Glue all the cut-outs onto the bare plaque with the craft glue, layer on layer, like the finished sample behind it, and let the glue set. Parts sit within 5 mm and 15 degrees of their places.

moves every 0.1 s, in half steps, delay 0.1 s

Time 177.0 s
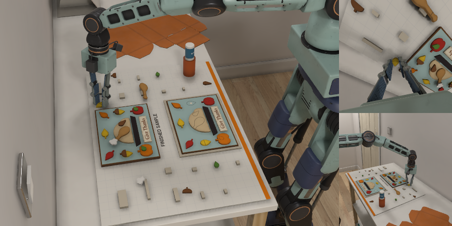C541 R443746550494599489589500455022e526645536

R502456499e503474487
R512454499500488500500
R530466496500470500500
R553482498502446499500
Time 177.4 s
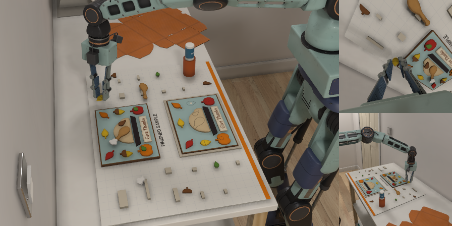C541 R445737550495599489592501462022e527639533

R578492498501422498500
R597496497499406498500
R602498496500398500500
R607498497500394500500e527434476
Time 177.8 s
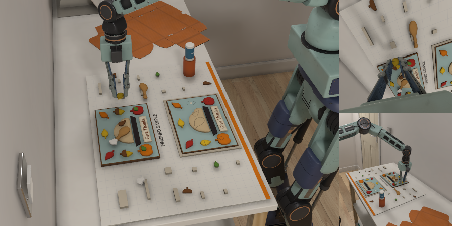C541 R462736549501599488598501521022e531624528

R607498497501394498500e528438482
R605498499501394498500e530438490
R603498500501396498500
R605498499501396498500
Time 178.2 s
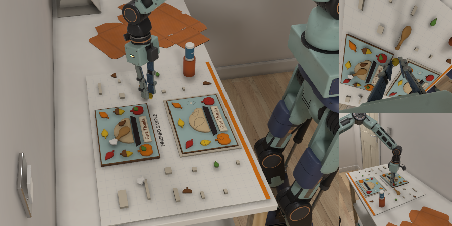C541 R485735549509599493554501584022e538609524

R605498499499394498500
R599498499499398498500
R593500500502404499500
R574504499502424499500
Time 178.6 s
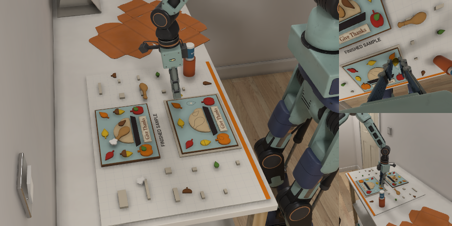C541 R507735549511599502480500598022e546595526

R548508500499450498500
R523514500499474498500
R509516502
R502514499
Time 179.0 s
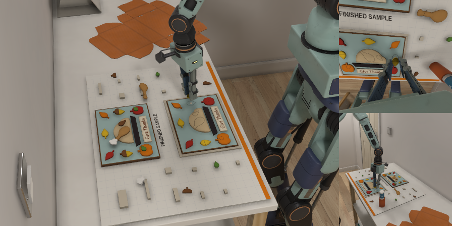C541 R517737548510599506449500586022e550590527

R499508498
R498504501
hold
hold
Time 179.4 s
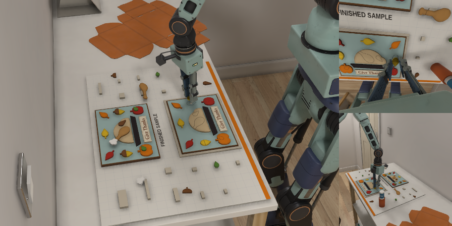C541 R517739548510599506449500586022e549591528

hold
R500504500
R500508500
R498516501
R498524501
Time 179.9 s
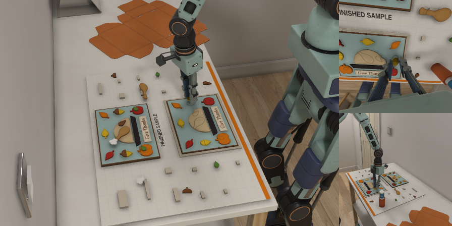C541 R517739548510599506449500586022e548592528

R498520501500498500500
R500512500
hold
R500502500500500500510
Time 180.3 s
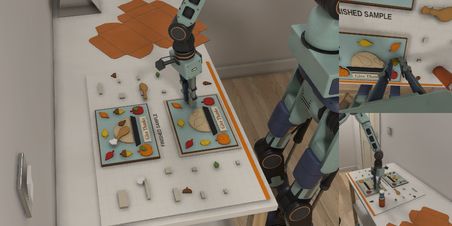C541 R516743548510599506448500586022e546595528

R498500501500500500508
hold
hold
hold
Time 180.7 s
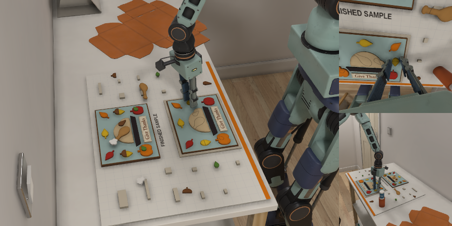C541 R516744549510599506448500586030e546595528

hold
R500494500
R500482500
R502460499
R503442503e535462491
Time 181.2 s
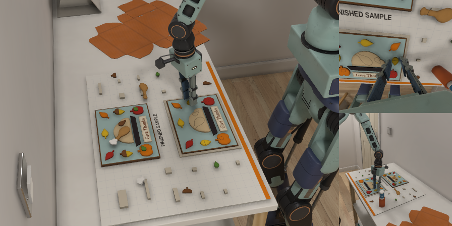C541 R516741549510599506448500586030e547594528

R501428518500504500500
R501424535498510501515
R501424568497516505500
R503424598496522507500
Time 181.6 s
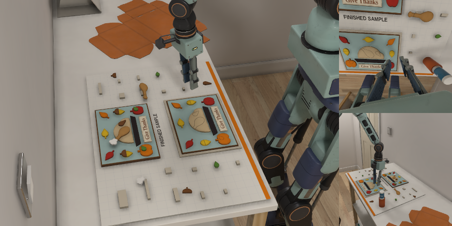C541 R516725554509599505452500588035e555584529

R503428615496526507500
R502440617498528507500
R501462614498526507500
R500484603498524507500
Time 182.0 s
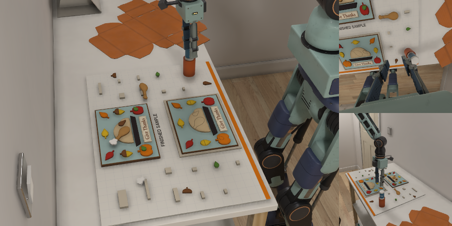C541 R517710579503600501470500596045e563576542

R501500574500516506500e490508532
R501506543501510504500
R498510517
R499510504
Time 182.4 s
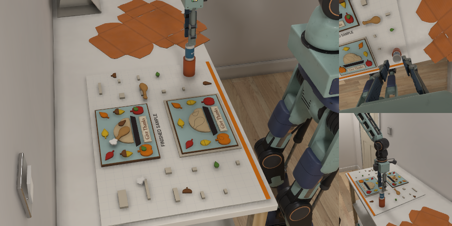C541 R517710593500600499481501598045e562577550

R500508500
hold
hold
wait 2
R500504500
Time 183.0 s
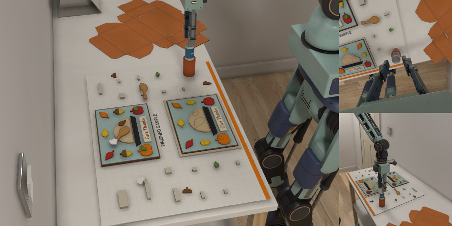C541 R517712593500600500481500598045e561578551

R500512500
R500530500
R500544500
R499548502
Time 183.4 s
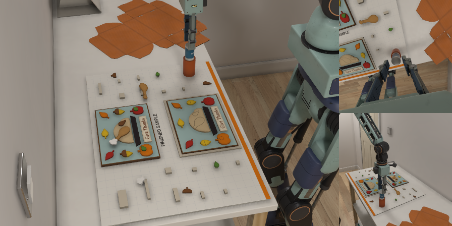C541 R517716593500600500481500598045e559579552

R499546502
R501534502
R500518500
hold
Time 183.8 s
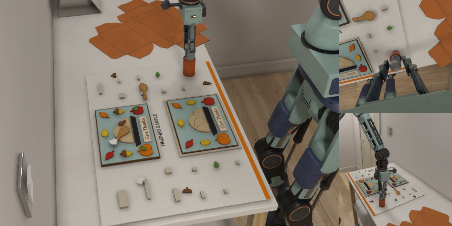C541 R517725593500600500481500598045e554584555

R500500500
R500500500500500500480
hold
hold
hold
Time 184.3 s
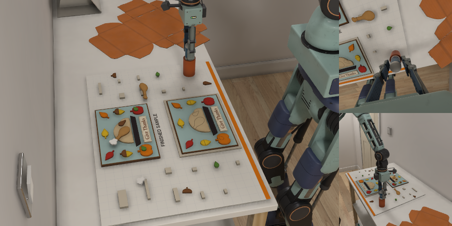C541 R517725593500600500481500598038e554585555

hold
hold
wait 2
R500492500
R500482500
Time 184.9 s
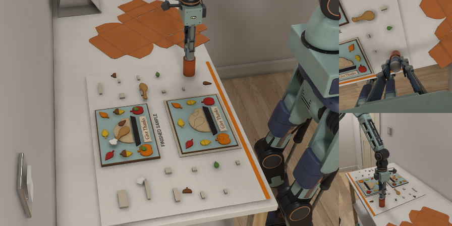C541 R517725593500600500481500598030e554585555

R500458500
R500438500
R502432499
R501438498
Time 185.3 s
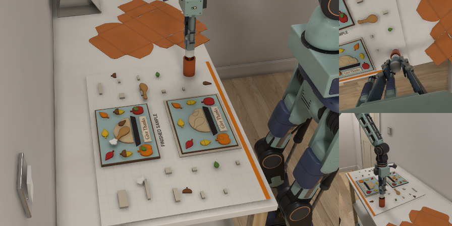C541 R517715593500600500481500598030e559580553

R505460486
R508482469
R520498441
R528504416
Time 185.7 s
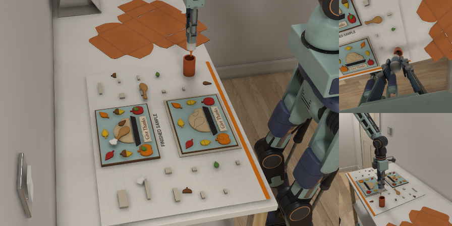C541 R519708589500600500481500598030e565575549

R533510398e530482451
R535514391499500498500
R534526394
R532538403
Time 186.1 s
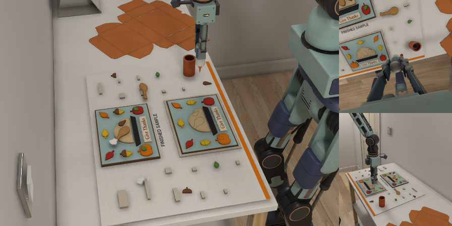C541 R526710567500600501481499598030e572571539

R524544425
R516540452
R508528475
R502514491
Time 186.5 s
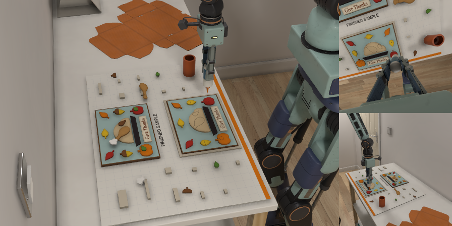C541 R531719552500600500481500598030e570572533

hold
hold
hold
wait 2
R499510502
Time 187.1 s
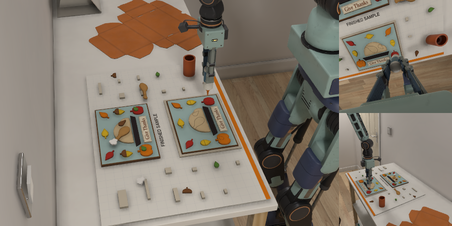C541 R530720552500600500481500598030e569573534

R499518502
R499522502
R499518502
R498506501
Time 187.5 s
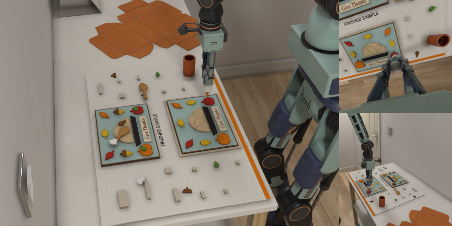C541 R530723552500600500481500598030e566575534

R499494496
R505486478
R509486454
R514490426
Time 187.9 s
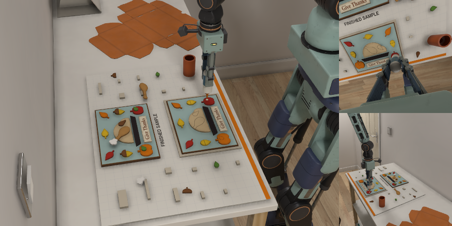C541 R530723550500600499481501598030e567574533

R517496407
R519500398
R519500398500500500500e529502437
R518500396
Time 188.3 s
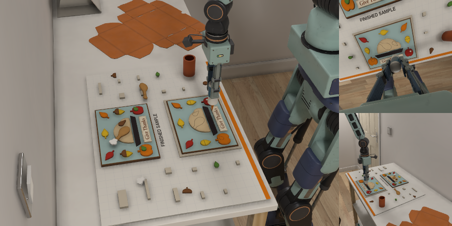C541 R533722531500600500481500598030e572573523

R519502400
R516506419
R510512444
R504514470
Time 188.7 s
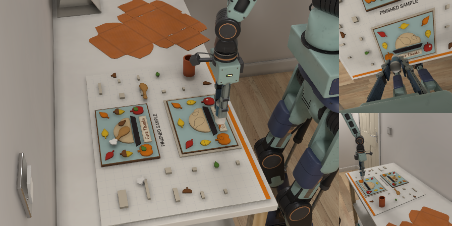C541 R537723511500600501481499598030e578574510

R499510490
R498500499
R498494501
R489488497
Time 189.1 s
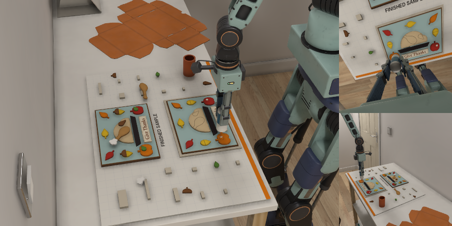C541 R538725506500600500481500598030e577576508

R473484491
R450490482
R436498478
R443508480
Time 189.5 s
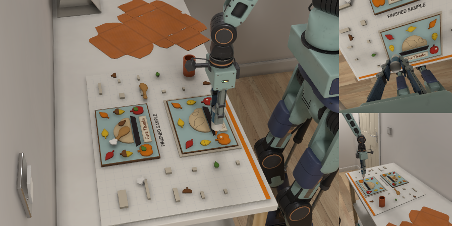C541 R532722504500600500481500598030e577576507

R463514487
R484514494
R496508499
R500504500
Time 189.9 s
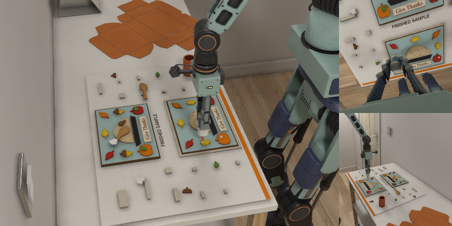C541 R523725501500600500481500598030e572581504

hold
hold
hold
R500494500
R499490504
